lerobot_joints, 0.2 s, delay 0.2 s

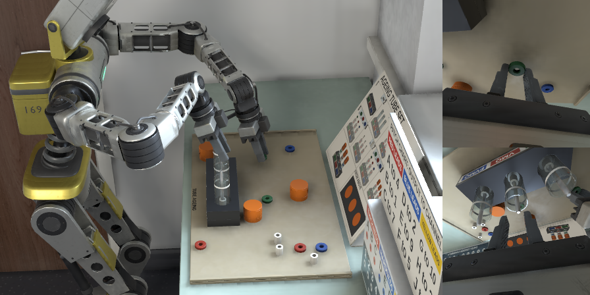R joints 105 51 -97 126 -102 86 -96, 425 -183 160, 38 -6 -92, 16 99 0, 28. L joints 86 9 -98 75 75 -70 52, 535 -24 43, 28 -9 -96, 31 95 0, 28. Torso joints 415. Base. Camera 408 -1764 1214, 0 84 -55, 100 -3 -3
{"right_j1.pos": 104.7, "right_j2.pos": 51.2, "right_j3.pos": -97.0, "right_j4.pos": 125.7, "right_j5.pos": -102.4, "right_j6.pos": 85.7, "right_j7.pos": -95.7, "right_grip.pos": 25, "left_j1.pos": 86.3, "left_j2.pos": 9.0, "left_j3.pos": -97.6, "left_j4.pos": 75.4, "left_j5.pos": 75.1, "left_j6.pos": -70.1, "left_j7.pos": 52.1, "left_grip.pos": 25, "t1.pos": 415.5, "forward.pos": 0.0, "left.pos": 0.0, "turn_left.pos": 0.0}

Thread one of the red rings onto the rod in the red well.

{"right_j1.pos": 102.9, "right_j2.pos": 57.8, "right_j3.pos": -97.3, "right_j4.pos": 113.7, "right_j5.pos": -102.8, "right_j6.pos": 81.1, "right_j7.pos": -113.8, "right_grip.pos": 37, "left_j1.pos": 95.4, "left_j2.pos": 7.7, "left_j3.pos": -93.4, "left_j4.pos": 84.2, "left_j5.pos": 81.1, "left_j6.pos": -78.9, "left_j7.pos": 59.9, "left_grip.pos": 20, "t1.pos": 412.7, "forward.pos": 0.0, "left.pos": 0.0, "turn_left.pos": 0.0}
